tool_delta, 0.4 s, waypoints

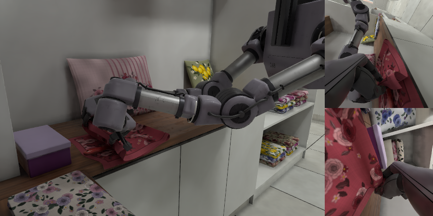R -298 314 883, -56 75 35, -68 -18 -71, 0, tips 14 43 124, 21 55 125, 5 45 63, -12 43 56, -28 40 51. L -150 312 723, -46 74 48, -55 18 -81, 1, tips 14 -26 123, 20 -40 122, 5 -45 63, -12 -43 55, -28 -40 51. Base. Camera 376, 0 27 96, 100 -1 0

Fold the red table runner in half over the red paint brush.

R522505529500500500500t502510496i499490496m500500500r500500500l500500500 L520518525496499497499t502488497i499512494m500500500r500500500l500501501 B500500500
